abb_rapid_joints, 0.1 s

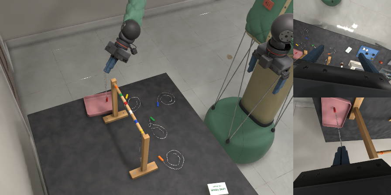R joints 95 38 -106 91 -123 45 -124, 1001 -141 225, 68 19 -71, -27 96 0, 1. L joints 120 67 -102 117 -73 99 -130, 638 375 449, 0 0 -100, 0 100 0, 110. Torso joints 710. Camera 1383 794 1145, -37 -57 -74, -86 50 4
T_ROB_R: MoveAbsJ [94.8,37.5,-105.5,90.6,-123.3,44.8,-124.4], vmax, fine, tool0;
T_ROB_R: g_MoveTo 1.0;
T_ROB_L: MoveAbsJ [120.2,67.4,-101.9,117.3,-72.8,98.7,-129.9], vmax, fine, tool0;
T_ROB_L: g_MoveTo 110.0;
Set_torso [710.3];

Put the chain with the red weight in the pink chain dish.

T_ROB_R: MoveAbsJ [94.0,35.6,-106.1,86.2,-122.2,42.5,-126.3], vmax, fine, tool0;
T_ROB_R: g_MoveTo 0.0;
T_ROB_L: MoveAbsJ [120.1,67.5,-101.9,117.4,-72.9,98.7,-129.9], vmax, fine, tool0;
Set_torso [711.6];
